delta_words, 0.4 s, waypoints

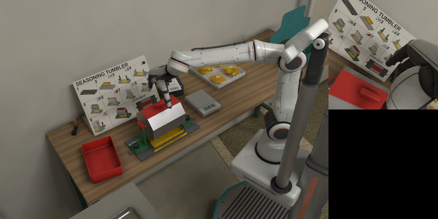R -84 946 1181, -4 100 4, -53 -5 85, 100, tips 22 -16 175, 22 149 176, 9 62 106, -14 57 93, -31 56 84. Base. Camera 1218, -4 66 75, 100 7 0

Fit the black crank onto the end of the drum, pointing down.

R right 2 up 1 away 1 open 1t500500500i501500500m500500500r500501499l501500500 B508546484
